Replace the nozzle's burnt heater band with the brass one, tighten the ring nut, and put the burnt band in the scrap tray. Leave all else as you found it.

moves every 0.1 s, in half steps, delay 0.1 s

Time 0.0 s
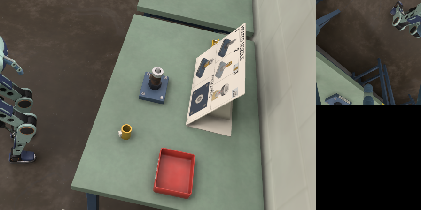C551 R397696418500600499476501597142t500418647i571541647m429541647e364595488

hold
B501499500
B503496500
B506491500
B509487500
B512483500
B514479500
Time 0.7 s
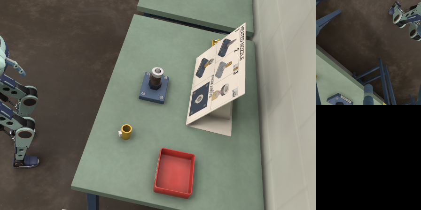C551 R400696415500600499476501597142t500418647i571541647m429541647e367595485

B517475500
B519473500
B521470500
B522467500
B524465500
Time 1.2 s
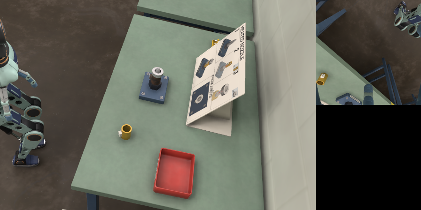C551 R413696404500600499476501597142t500418647i571541647m429541647e379595474

B525463500
B526462500
B526462500
B526463500
B525463499
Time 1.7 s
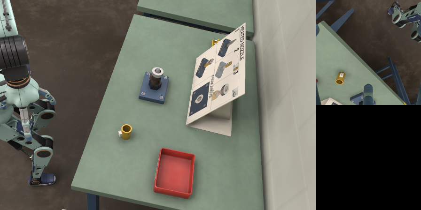C551 R431696387500600499476501597142t500418647i571541647m429541647e397595458

B525464499
B524465500
B523467500
B522468500
B519472500
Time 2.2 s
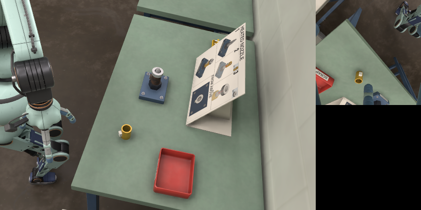C551 R448696372500600499476501597142t500418647i571541647m429541647e415595442

B517475500
B515479500
B512483500
B509486500
B507490500
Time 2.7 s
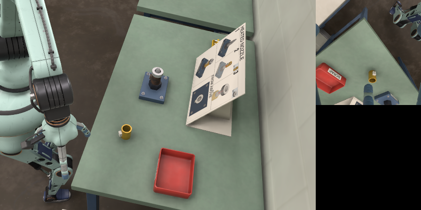C551 R460696361500600499476501597142t500418647i571541647m429541647e427595432

B504494500
hold
hold
hold
hold
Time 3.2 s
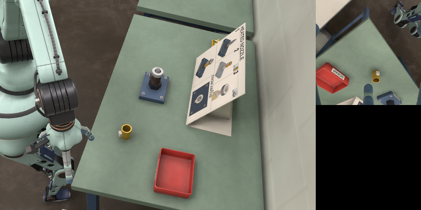C551 R463696359500600499476501597142t500418647i571541647m429541647e429595429

hold
R508502512500510500500t500511500i491495500m509495500
R516504529500522500500t500512500i490494500m510494500
R529506552500540500500t500511500i490495500m509495500
R541508572500560500500t500507499i491495499m509495499
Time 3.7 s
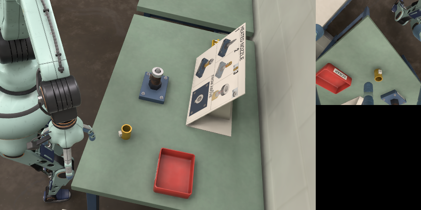C551 R464696362500600499484501599131t500427647i564537647m436537647e429595431

R550508583500580500500t500506500i491495500m509495500
R555510591500598500500t500505500i491494500m509495500
R555512593500608500500t500506500i490494500m510494500
R556512596502614499500t500507500i490494500m510494500
R556512596502616499500t500508500i496498500m508495500
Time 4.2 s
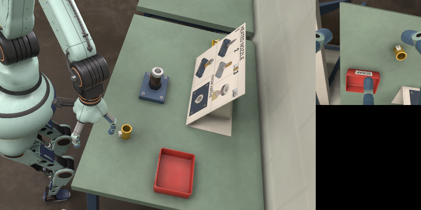C551 R478699384499600498559502581104t500437647i550529647m449529647e428593441

R556510594502614499500t500508500i496498500m504498500
R556510594502614499500t500508500i497498500m502499500
R558512596502618499500t500498500m503498500
R558512594502616499500t500506500i486492498m515491498
R558512596502616499500t500503500i499500500m501500500
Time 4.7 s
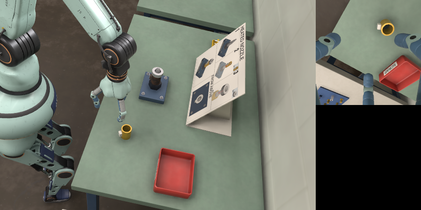C551 R493702411499600499599501485086t500447647i543525647m457525647e430593446

R556512594499614498500
R556512594499616498500t500502500
R558512596501618498500t500501500
R558512594501614498500
R558512596502616499500
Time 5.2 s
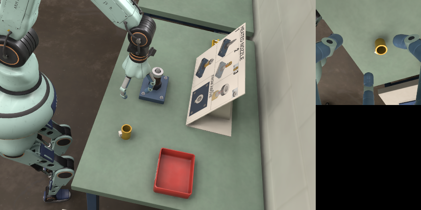C551 R509705437499600500532500405081t500451647i542524647m459524647e438596449

R558512596502614499500
R558514596499614498500
R555514593499606498500
R552512587501592498500
R546510574501572498500
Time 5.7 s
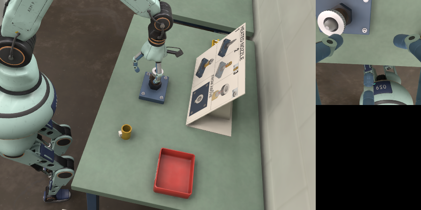C551 R524709463500600500433500425082t500451647i542525647m458525647e450602456

R534506555502550499500
R520504534502530499500
R511502516
R503502503500504500500
hold
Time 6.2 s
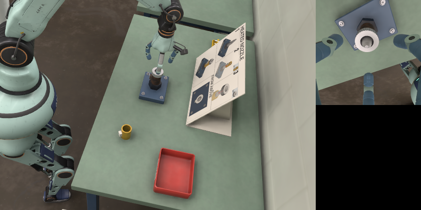C551 R532710476501600500409501459082t500451647i542525647m458525647e457606460

hold
R500506500t500506500i495497500m505497500
R501514502t500512500i490494500m510494500
R501522502t500512500i490494500m510494500
R501524502500502500500t500503499i497498499m503498499
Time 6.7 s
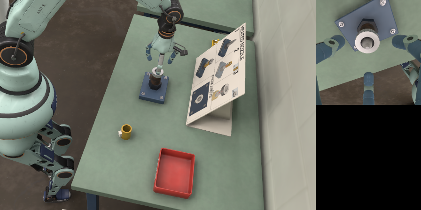C551 R532712476500600500409500459072t500456647i538522647m462523647e458607461

R501526502t500511497i486492496m514492496
R500524500500502500500t500505499i495497499m505497499
R500522500500502500500t500514497i484491495m516490495
R500520500499502498500t500501500i498498500m502498500
R500520500499502498500t500496502i505502502m495502502
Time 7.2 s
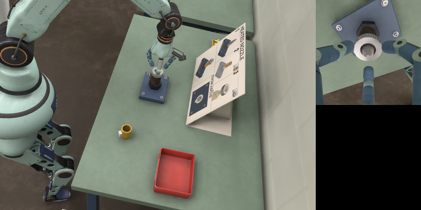C551 R532718476500600500408500461044t500469645i525515645m475515645e461609461

R500520500500502500500t500500502i502501503m499501503
R500520500t500502501m500500502
R500516500500502500500m499501501
Ri501501500
Rt500508497i489494496m512493495
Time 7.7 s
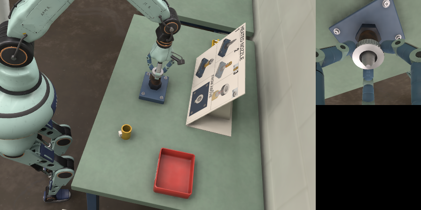C551 R532723476501600500407501462043t500471646i526514647m474515647e463610462

Rt500518493i477487489m524486488
Rt500524489i469483482m532482482
R500500500500498500500m530483483
R500500500500482500500
R500500500500464500500
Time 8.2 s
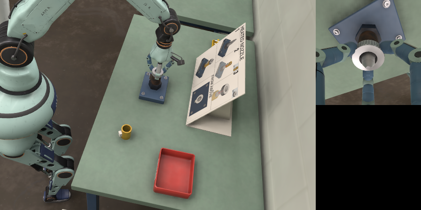C551 R532724476501600500408501460039t500473645i524513646m475513646e463611462

R498500501502444499500i471484483m530485483
R498498501502424499500
R500498500500408500500
R500498500500398500500
R498498501500390500500
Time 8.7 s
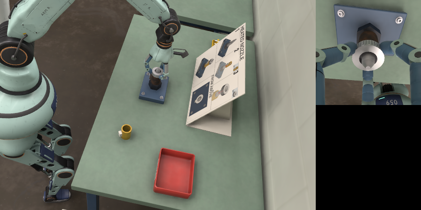C551 R532723476501600500453501412039t500473645i524513646m475513646e463611462

R498500499500384500500
R499500498501382502500
R499498498502380501500
R499498498502380501500
R499500498500380500500
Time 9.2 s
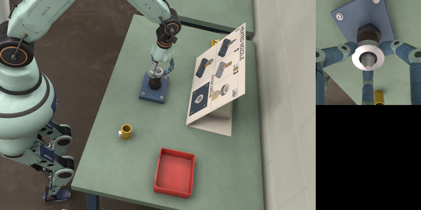C551 R532723476500600501557501417039t500473645i524513646m475513646e463611462

R499500498500382500500
R499498498502382499500
R499498498502380501500
R499500498500382500500
R499500498500382500500
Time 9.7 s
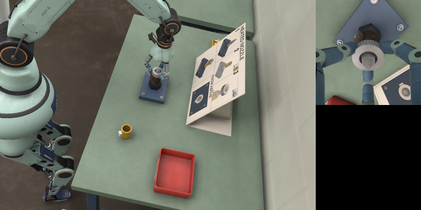C551 R532723476499600500599501514039t500473645i524513646m476513646e463611462

R501498498500382500500
R502498499500382500500
R502498499500382500500
R502498499500382500500
R502498499500380500500
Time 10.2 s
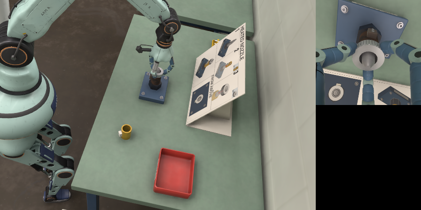C551 R532723476500600499531501595039t500473645i524513646m476514646e463611462

R502498499500382500500
R502498499500380500500i471484483m530486484
R500498500500380500500
R500498500500382500500
R500498500500392500500
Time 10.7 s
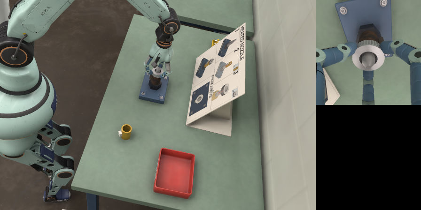C551 R532723476501600499428501569039t500473645i524513646m476514646e463610462

R500498500500400500500
R500500500500418500500
R500500500500440500500t500517493i477487488m524489489
R500500500500470500500t500506498i492495497m509496497
Rt500499500i501500500m499500500
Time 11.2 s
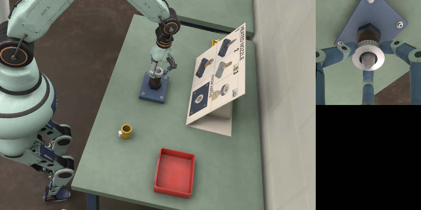C551 R532723476501600500400501502039t500473645i524513646m475514646e463610462

R500500500500502500500t500497500i502501500m497501500
R500500500500508500500t500496500i503502500m497502500
R500500500500524500500
R500500500500544500500t500499500
R500500500500570500500t500499500i502501500m499501500
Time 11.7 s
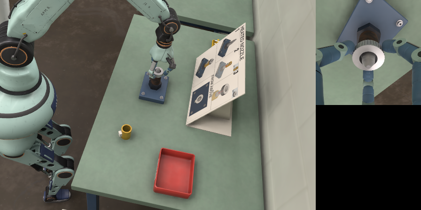C551 R532723476501600500401501514048t500468646i528515646m472516646e463610462

R500500500500592500500t500498500i502501500m499501500
R500500500500608500500i501501500
R500500500498614501500t500498501
R500500500498616501500i500501501
R501502502500616500500
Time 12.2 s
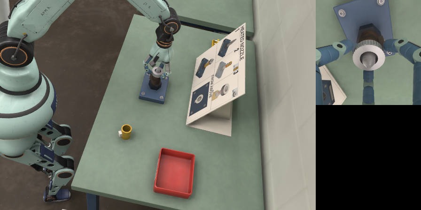C551 R532723476500600499452501587051t500466646i529516646m471517646e463611462

R500500500500620500500m499500500
R500500500500618500500
R500500500500620500500
R500500500500618500500
R500500500498618501500
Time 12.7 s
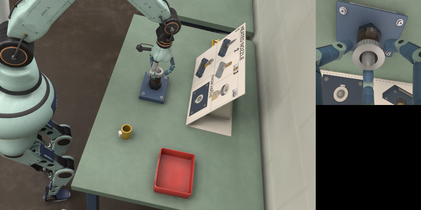C551 R532723476500600500557500582052t500466647i529517647m470517646e463611462

R500500500498618501500
R500500500500616500500
R500500500500616500500
R500500500500618500500
R500500500500618500500
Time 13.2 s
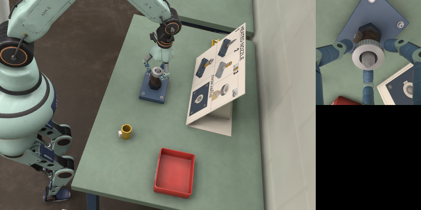C551 R532723476499600500599501484052t500466647i529517647m470517646e463611462

R500500500500616500500
R499500498498616501500
R499500498498618501500
R500500500499616498500
R500500500499610498500
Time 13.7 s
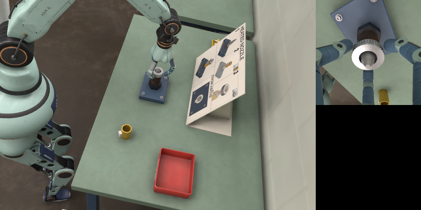C551 R532723476500600501530501405052t500466647i529517647m470517646e463611462

R500500500498600501500t500505500i495497499m504498500
R500500500498582501500
R500500500500562500500t500505500i495497500
R498500501500534500500t500503500m504498500
Rt500505498i494497498m506497498
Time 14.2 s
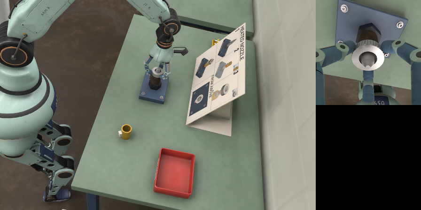C551 R532723476500600501456501410044t500470647i526515647m474515646e463611462

R500500500t500515494i482490492m516491493
Rt500522490i473485485m524486487
R500500500500496500500t500519492i476486487m521488489
R500498500500478500500i478487488m520488490
R500498500500456500500
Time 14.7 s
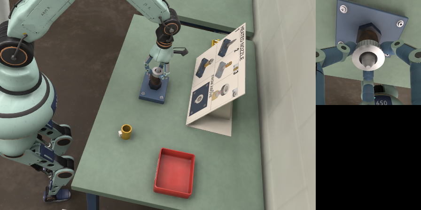C551 R532723476500600500457500410039t500472646i524515646m476513645e463611462

R500498500502430499500i478486488m521489490
R500498500502410499500
R500498500500392500500
R500498500500384500500
R500498500502382499500
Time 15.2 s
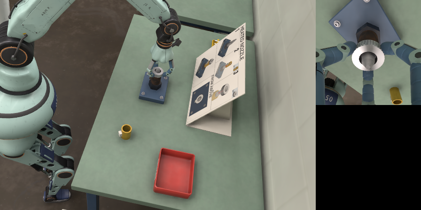C551 R532723476500600500534500406039t500472646i523515646m476513645e463611462

R499498498502380499500i479485488
R499498498500378500500
R500498500500380500500
R500498500501380502500
R500498500501378502500
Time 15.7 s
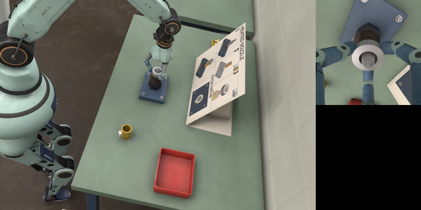C551 R532723476500600500599500490039t500472646i524514646m476513645e463611462

R500498500502382499500
R500498500502382499500
R499498498500382500500
R500498500501380502500
R500498500501380502500i478484488
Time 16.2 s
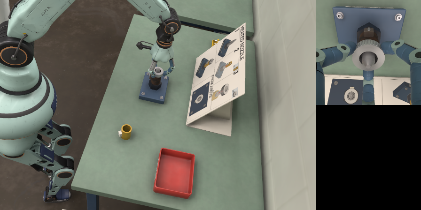C551 R532723476500600499552501585039t500472646i524514646m477514645e463611462

R499498498502382499500
R499498498502382499500
R499498498500382500500
R500498500500380500500
R500498500500382500500
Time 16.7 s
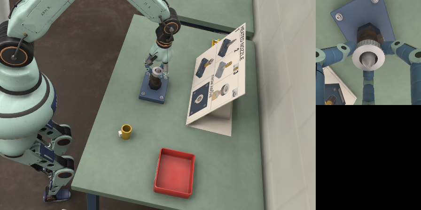C551 R532723476501600500447501585039t500472646i524514646m477514645e463611462

R499498498500388500500
R499498498500398500500
R499498498500420500500
R499498498500440500500t500514495i483487491m516492493
R500498500500470500500t500505499i494496498m506497499
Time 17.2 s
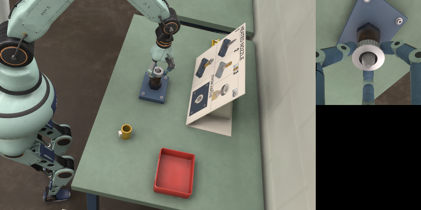C551 R532723476501600500400501509039t500472646i524514646m476514645e463610462

Rt500499500i501501500m499501500
R499498498500502500500t500497500i503502500m497502500
R499500498500508500500t500496500i503502500m497502500
R500500500500524500500i502501500
R500500500500544500500t500499500
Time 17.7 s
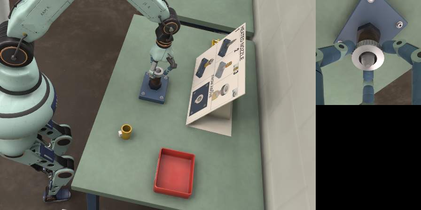C551 R532723476501600500400501506047t500468646i527516646m473516646e463610462

R500500500500570500500t500499500i502501500m499501500
R500500500498592501500t500499500m498501500
R500500500498606501500
R501500502500612500500t500499500i501500500
R500500500500618500500i501500500
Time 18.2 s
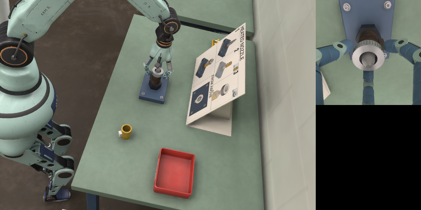C551 R532723476501600499434501575051t500466646i529517646m471517646e463610462

R500500500500620500500m499501501
R500500500500618500500
R500500500498618501500
R500500500498618501500
R500500500500618500500
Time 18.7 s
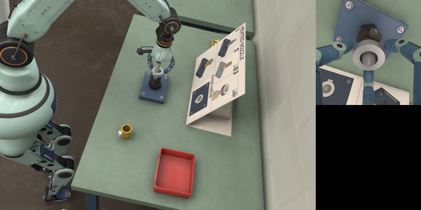C551 R532723476500600499538501592053t500466646i530517646m470518647e463611462

R500500500500618500500
R500500500500616500500
R500500500500616500500
R500500500500618500500
R500500500500620500500
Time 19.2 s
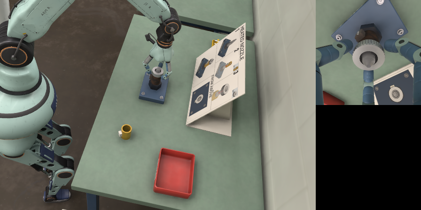C551 R532723476499600500600501507053t500466646i530517646m470518647e463611462

R502500499498616501500
R500500500498618501500
R500500500500618500500
R500500500499620498500
R499500498498616501500
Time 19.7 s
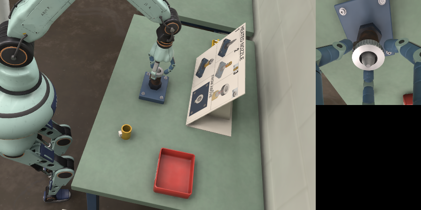C551 R532723476500600501550501413053t500466646i530517646m470518647e463611462

R500500500500608500500
R500500500500600500500t500504500i496498500m505497500
R500500500500580500500
R500500500498560501500t500504500i496498500
R500500500498534501500t500504500i496498500m503498500
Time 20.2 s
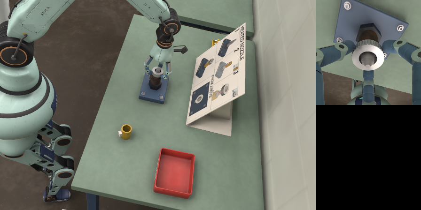C551 R532723476500600501463501407046t500469646i527516646m474516647e463610462

Rt500506498i493495498m508495497
Rt500516494i482489491m520488490
Rt500523490i474484485m528483484
R500500500500496500500t500520492i477487488m524485487
R500498500500478500500t500519492i478488489
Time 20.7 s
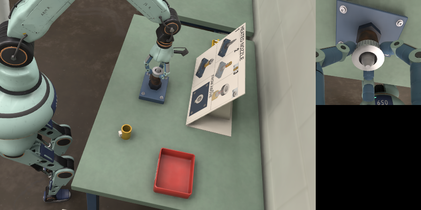C551 R532723476500600500455500411039t500471646i523514645m476514646e463611462

R500498500500456500500t500518492i479488489
R500498500502430499500i480488490m523486488
R500498500502408499500t500518493m522486488
R500498500500394500500
R500498500500384500500
